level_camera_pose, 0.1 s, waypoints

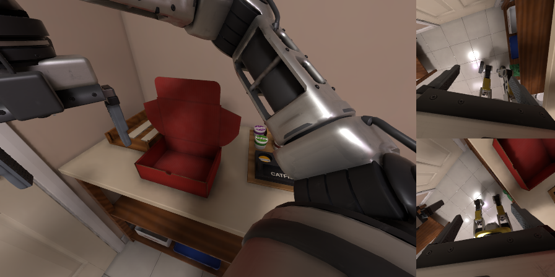R -185 137 150, 0 100 0, 73 0 68, 109. L -367 264 4, 0 100 0, 72 -1 70, 110. Base. Head -44 36. Camera 445, 0 59 81, 100 0 0
R454534287500600500573500568109 L408566251500600500572499570110 B500500500 E500500

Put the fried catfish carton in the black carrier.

R478542299499600502594501535101 L409566251 B501500500 E505499
